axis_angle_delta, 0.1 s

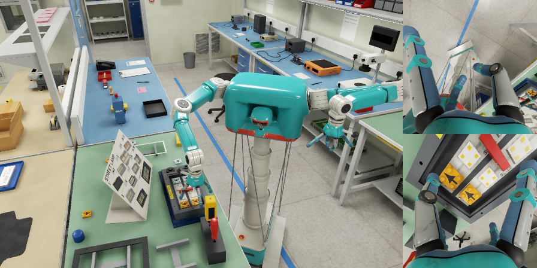R 567 -208 98, 0 -1 -100, -60 80 -1, 126, tips 0 -72 123, 94 0 110, 0 72 123, -89 0 114. L 302 339 311, -1 0 -100, 94 34 -1, 22, tips 0 18 123, 95 0 110, 0 -18 124, -96 0 108. Base. Camera 1510 197 1071, -79 -31 -53, -35 94 -3

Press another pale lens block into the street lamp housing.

right position: -0.7 -0.5 -0.1; rotation: 0.00 0.03 -1.00 1.5; gripper: 12.1; thumb: 0.0 1.0 0.0; index: 0.2 0.0 -0.2; middle: 0.0 -0.8 0.0; ring: -0.7 0.0 -0.6
left position: 0.0 0.0 0.0; gripper: 2.2; thumb: 0.0 -0.1 0.0; index: 0.2 0.0 -0.2; middle: 0.0 0.0 0.0; ring: 0.1 0.0 0.1
base: 0.0 0.0 0.0
